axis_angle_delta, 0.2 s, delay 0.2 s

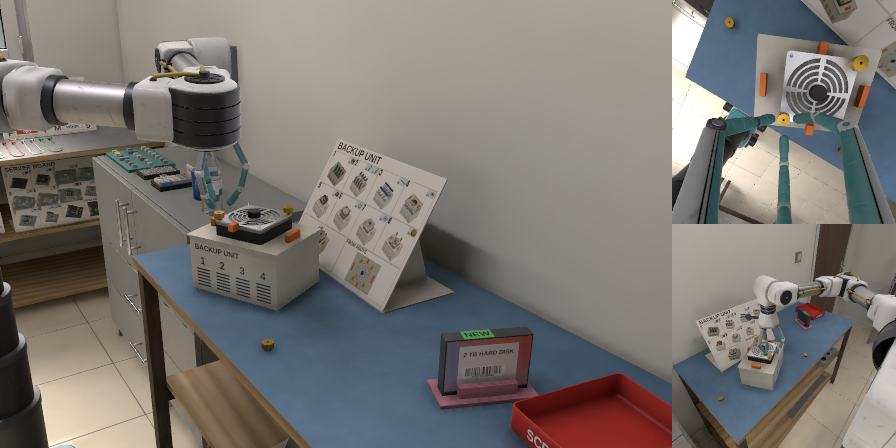R 467 -119 1026, 0 0 -100, 8 -100 0, 32, tips 0 -22 199, 19 11 199, -19 11 199. Base. Camera -35 -1371 1463, 50 79 -35, 85 -53 1

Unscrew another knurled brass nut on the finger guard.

position: 0.0 0.1 -2.6; rotation: -0.31 -0.95 0.06 0.2; thumb: 0.0 0.1 0.0; index: 0.0 0.0 0.0; middle: 0.0 0.0 0.0
